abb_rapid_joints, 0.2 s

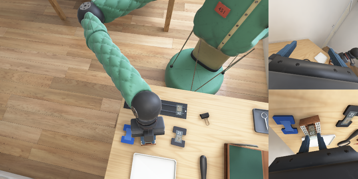R joints 84 26 -78 104 -106 77 -151, 784 94 53, 29 33 -90, -75 66 0, 26. L joints 55 96 -49 130 31 -15 -104, 690 459 247, 93 -35 -7, -34 -92 18, 110. Torso joints 472. Camera 807 92 675, -20 -28 -94, -70 72 -6
T_ROB_R: MoveAbsJ [84.1,26.2,-78.0,104.1,-105.7,77.0,-151.1], vmax, fine, tool0;
T_ROB_R: g_MoveTo 26.2;
T_ROB_L: MoveAbsJ [55.2,96.4,-49.0,129.8,31.0,-15.5,-103.7], vmax, fine, tool0;
T_ROB_L: g_MoveTo 110.0;
Set_torso [472.2];

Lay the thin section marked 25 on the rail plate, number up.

T_ROB_R: MoveAbsJ [84.1,26.3,-77.9,104.1,-105.6,77.0,-151.1], vmax, fine, tool0;
T_ROB_R: g_MoveTo 20.4;
